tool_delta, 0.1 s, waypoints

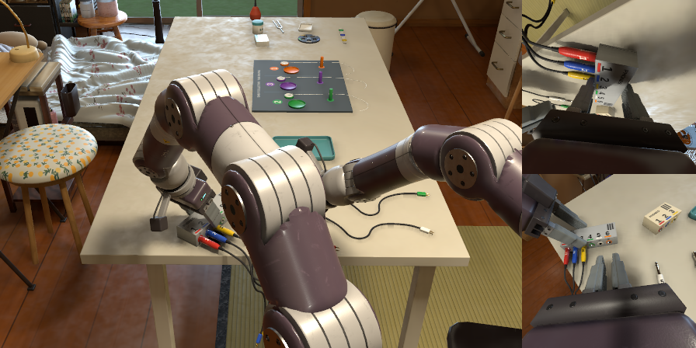R 22 673 903, -68 56 46, 56 0 83, 15. L -111 703 909, 28 87 40, -82 0 57, 50. Camera 1500, 0 56 83, 100 0 0

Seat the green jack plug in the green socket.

R483566464503498499523 L500500502499500500490
